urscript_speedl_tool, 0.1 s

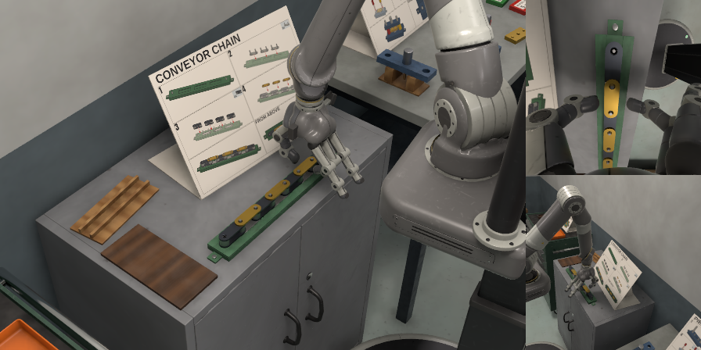R 102 1165 1319, 0 100 1, 78 0 -63, 42, tips 0 -34 158, 30 121 160, 0 31 160, -30 121 160. Base. Camera 1210, 0 67 74, 100 0 0

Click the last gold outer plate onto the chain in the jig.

speedl(in_tool([0.001, -0.002, -0.038, 0.00, 0.00, 0.00]), a=5)
rq_move(181)
set_thumb([0.000, 0.000, 0.000])
set_index([0.000, 0.011, -0.004])
set_middle([0.000, 0.000, 0.000])
set_ring([0.000, 0.000, 0.000])
set_base([0.000, 0.000, 0.00])
